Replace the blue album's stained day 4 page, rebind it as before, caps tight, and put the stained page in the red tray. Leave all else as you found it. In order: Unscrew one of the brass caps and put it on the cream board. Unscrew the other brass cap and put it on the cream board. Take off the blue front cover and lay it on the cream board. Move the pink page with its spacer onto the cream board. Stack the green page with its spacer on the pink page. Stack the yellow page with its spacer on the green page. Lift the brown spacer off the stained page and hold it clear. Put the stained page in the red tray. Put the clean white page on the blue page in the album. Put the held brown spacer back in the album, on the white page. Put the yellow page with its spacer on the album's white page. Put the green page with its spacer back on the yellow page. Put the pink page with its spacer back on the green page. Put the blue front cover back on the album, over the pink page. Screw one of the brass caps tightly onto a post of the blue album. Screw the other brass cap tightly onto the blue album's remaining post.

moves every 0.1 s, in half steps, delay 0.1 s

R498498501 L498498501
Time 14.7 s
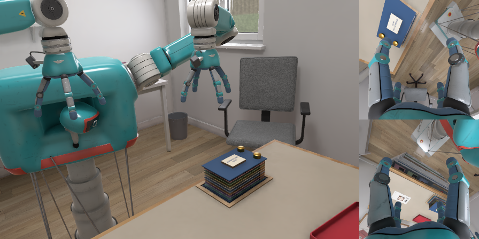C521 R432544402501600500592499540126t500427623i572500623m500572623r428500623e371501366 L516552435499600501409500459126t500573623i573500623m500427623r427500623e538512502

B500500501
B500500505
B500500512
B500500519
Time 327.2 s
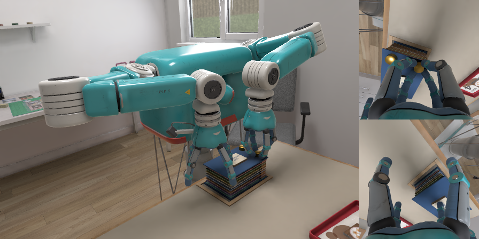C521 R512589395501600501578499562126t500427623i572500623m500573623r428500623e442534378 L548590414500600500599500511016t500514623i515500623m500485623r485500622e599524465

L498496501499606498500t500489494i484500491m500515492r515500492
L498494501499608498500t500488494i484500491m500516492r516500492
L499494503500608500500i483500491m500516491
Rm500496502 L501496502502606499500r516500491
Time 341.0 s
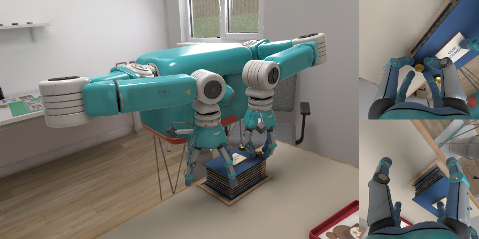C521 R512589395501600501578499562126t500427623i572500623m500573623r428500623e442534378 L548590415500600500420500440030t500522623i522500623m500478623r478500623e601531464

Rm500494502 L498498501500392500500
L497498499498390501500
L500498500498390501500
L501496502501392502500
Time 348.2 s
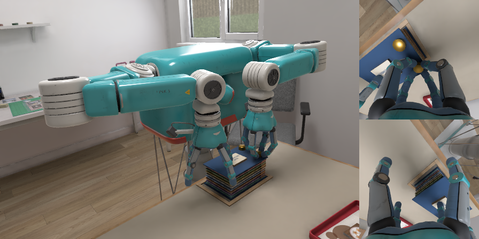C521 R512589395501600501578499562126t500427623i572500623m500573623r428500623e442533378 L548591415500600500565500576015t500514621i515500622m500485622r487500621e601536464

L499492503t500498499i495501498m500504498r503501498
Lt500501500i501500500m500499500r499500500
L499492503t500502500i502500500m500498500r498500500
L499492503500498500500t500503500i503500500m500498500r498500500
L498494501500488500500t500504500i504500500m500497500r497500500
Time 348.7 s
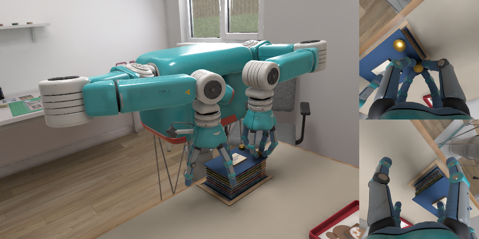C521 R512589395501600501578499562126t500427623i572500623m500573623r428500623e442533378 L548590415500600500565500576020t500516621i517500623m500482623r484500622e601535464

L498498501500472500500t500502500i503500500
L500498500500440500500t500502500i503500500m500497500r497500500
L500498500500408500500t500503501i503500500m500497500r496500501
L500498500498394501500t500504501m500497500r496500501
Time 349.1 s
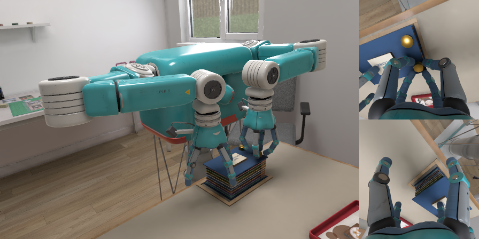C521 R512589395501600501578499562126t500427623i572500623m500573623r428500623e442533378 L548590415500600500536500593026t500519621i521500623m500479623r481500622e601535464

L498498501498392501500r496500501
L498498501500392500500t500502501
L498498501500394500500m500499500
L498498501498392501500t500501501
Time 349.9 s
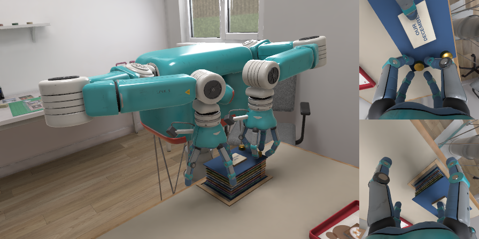C521 R512589395501600501578499562126t500427623i572500623m500573623r428500623e442533378 L548590415500600500414500551033t500523623i523500623m500477623r477500623e601533464

hold
Lt500495500i496500500m500504500r503500501
L496500500500502500500t500488500i487500500m500512500r511500501
L494502501500504500500m500512500r511500500
Rm500495502 L496502500500506500500t500496498i493500497m500506497r506500497
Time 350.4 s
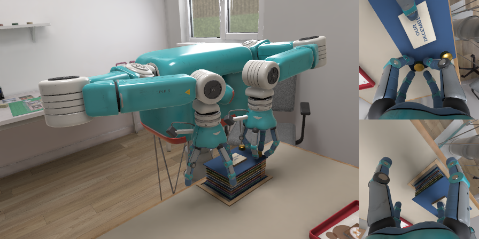C521 R512589395501600501578499562126t500427623i572500623m500572623r428500623e442533378 L548590415500600500414500551025t500519624i520500624m500480623r480500624e601533464

L498500501500508500500t500490494i485500491m500516491r515500491
L498500501500510500500t500483489i476500484m500526483r525500484
L498498501499518498500t500480488i473500481m500529480r529500481
L498496501499546498500t500481488m500529480r528500481
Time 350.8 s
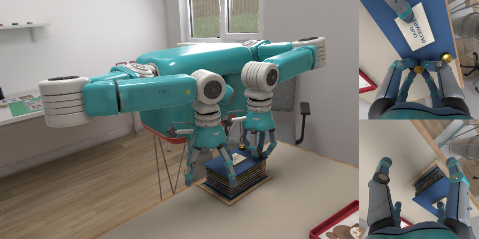C521 R512589395501600501578499562126t500427623i572500623m500573623r428500623e442533378 L548591415500600500417500556015t500513622i513500622m500485622r485500622e601533464

L500494500500576500500
L499494503500588500500i474500481
L499496503500584500500
L501496502502554499500
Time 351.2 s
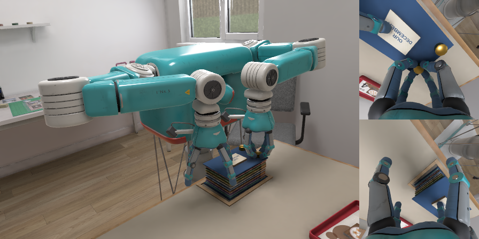C521 R512589395501600501578499562126t500427623i572500623m500572623r428500623e442533379 L548591415500600500453500588014t500511622i513500622m500484622r486500622e601534464

hold
L499494503500506500500
hold
Rm500496501 L500496500t500485490i473499481m500532479r526499482
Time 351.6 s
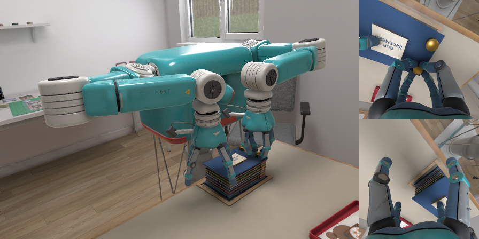C521 R512589395501600501578499562126t500427623i572500623m500572623r428500623e442533379 L548591415500600500474500597014t500510621i513500622m500482623r487500622e601534464

Lt500489493i479499487m500525486r520499488
Rm500497501 L499494498t500496498i492500497m500509497r507500497
L501492497t500501500i501500500m500499500r499500500
L500492496t500502500i502500500m500498500r498500500
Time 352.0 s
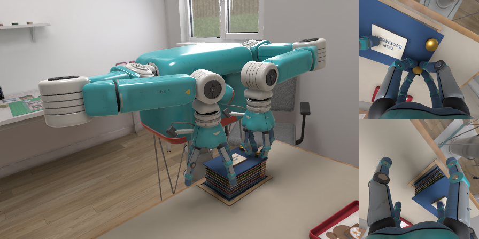C521 R512589395501600501578499562126t500427623i572500623m500572623r428500623e442533379 L548591415500600500475500597016t500511621i514500623m500482623r486500622e601534464

Lt500503499i502500499m500497499r497500499
L501494497500496500500t500503499i503500499m500496500r497500499
Rm500497502 L502496499500494500500t500508500i506500500m500496500r493500500
L500496500500494500500t500509501i506500501
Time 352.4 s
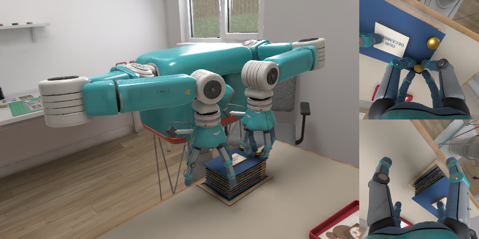C521 R512589395501600501578499562126t500427623i572500623m500572623r428500623e442533379 L548590414500600500473500596024t500516621i517500622m500478623r482500622e600534464

L499498503i505500501
Rm500497501 Lt500503501
Rm500498501
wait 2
L498500501500502500500t500492500i491500500m500508500r507500500
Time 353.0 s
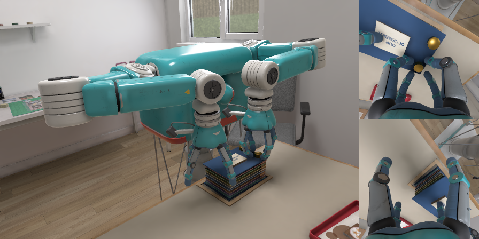C521 R512589395501600501578499562126t500427623i572500623m500572624r428500623e442533379 L548590414500600500471500596034t500524623i523500623m500477623r477500623e601534464

L498502501500504500500t500489500i488500500m500511500r511500500
Rm500498500 L498500501500506500500t500489500m500511500r511500500
L500498500500506500500t500495500m500505500r505500500
L500498500500510500500t500497498i493500497m500506497r505500497
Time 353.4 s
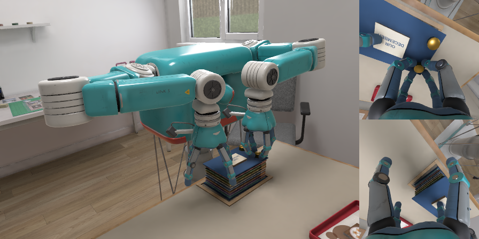C521 R512589395501600501578499562126t500427623i572500623m500573624r428500623e442533379 L548590414500600500474500596018t500515623i515500624m500483624r484500623e600534464

L500500500500520500500t500489493i481500489m500518489r517500490
L500500500500548500500t500482488i472500480m500527481r526500482
L498498501499576498500t500480487i470500478m500529479r529500480
L499496503501590497500t500480487r529500480
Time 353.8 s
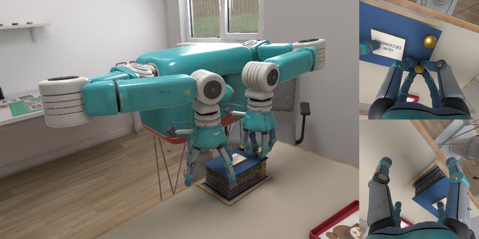C521 R512589395501600501578499562126t500427623i572500623m500573623r428500623e442534378 L548591414499600500493500600015t500514622i513500623m500486623r485500622e600535464

L501496502502586499500
L500496500500556500500m500529480
Lt500482488i472500480
Rm500497502
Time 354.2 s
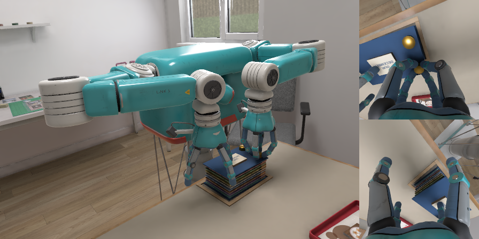C521 R512589395501600500578499562126t500427623i572500623m500573623r428500623e442534378 L548591414500600500546500589014t500513622i512500622m500485622r485500622e600535464

hold
R501500502 Lt500485491i477500486m500523486r523500486
R501494502 Lt500495497i492500496m500508496r509500496
R498486501 L500494500t500501500i501500500m500499500r499500500
R497476499 L500492500499500498500t500502500i502500500m500498500r498500500
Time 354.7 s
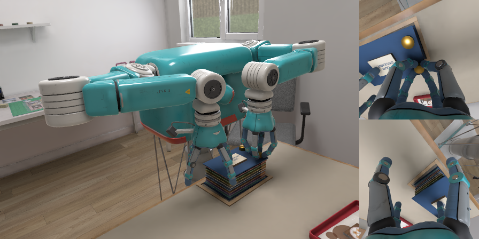C521 R512589395501600500578499562126t500427623i572500623m500572624r428500623e442533378 L548591414500600500548500588015t500514622i513500623m500485623r485500623e600535464

R490466494m500501499 L500490500t500502500i502500500m500497500r497500500
R473452482m500502499 L499482503t500503499i503500499m500496499r497500499
R458440467 L499474503t500513500i514500499m500488500r489500500
R450438460 L499470503500498500500t500520501i522500500m500480501r481500501
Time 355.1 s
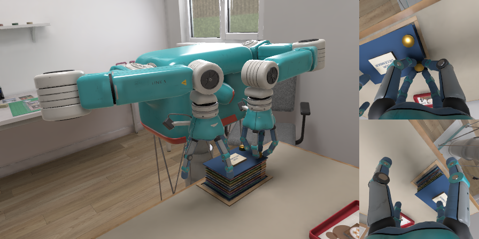C521 R510582393500600500578500562126t500427623i572500623m500571624r428500623e439530380 L548589414500600500547500588021t500517622i516500623m500482623r482500623e600534464

R448442461 L503468507501488502500t500526501i527500501m500474501r474500501e505494502
R461456470 L513466523501458502500t500524500i526500500m500475500r474500500
R475470481 L524466535498428501500
R489484492 L529466542498414501500
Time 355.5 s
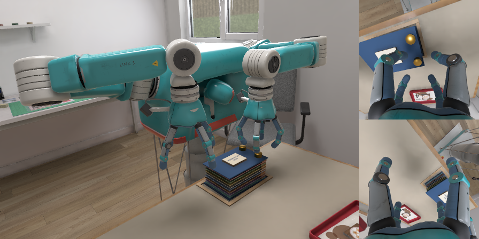C521 R499570385501600500578500562126t500427623i572500623m500572624r428500623e428524386 L549582416500600500534500594072t500544623i542500624m500458624r458500624e602532465

L528466544500408500500i504500500
L529468546500406500500m500498500
R499498503 L529468546501406502500
L528468544501408502500
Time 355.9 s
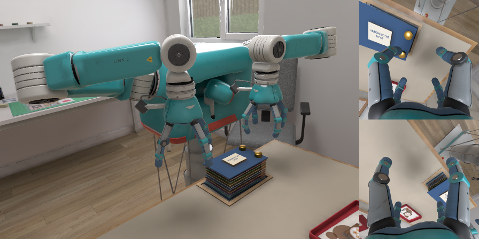C521 R498569384500600500578500562126t500427623i572500623m500572624r428500623e427523387 L556575425500600499467501594089t500551623i552500623m500449623r448500623e612526471

L526470541500412500500e531466532
L520476533500432500500
L513484523500456500500
L505492511500478500500
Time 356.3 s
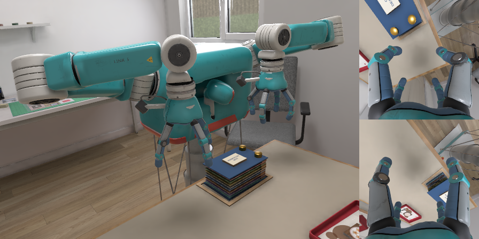C521 R498569384500600500578500562126t500427623i572500623m500572624r428500623e427524387 L562570434500600500418500557089t500551623i552500623m500449623r448500623e620520477

hold
hold
hold
hold
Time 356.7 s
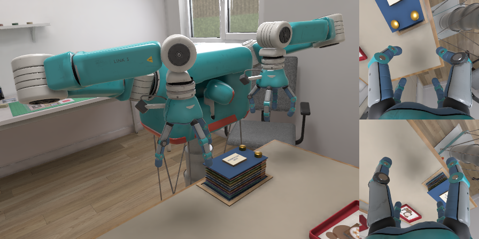C521 R498569384500600500578500562126t500427623i572500623m500572624r428500623e427524387 L563569435500600500413500549089t500551623i552500623m500449623r448500623e620519478

hold
hold
hold
hold
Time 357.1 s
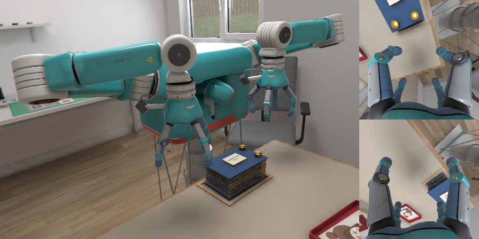C521 R498569384500600500578500562126t500427623i572500623m500572624r428500623e427524387 L563569435500600500413500549089t500551623i552500623m500449623r448500623e620519478

hold
hold
hold
hold
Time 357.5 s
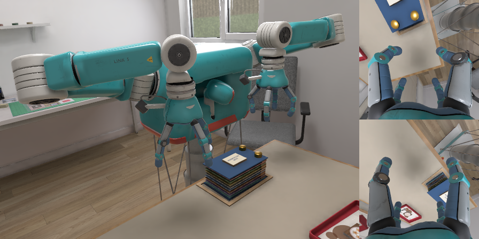C521 R498569384500600500578500562126t500427623i572500623m500572624r428500623e427524387 L563569435500600500413500549089t500551623i552500623m500449623r448500623e620519478

done
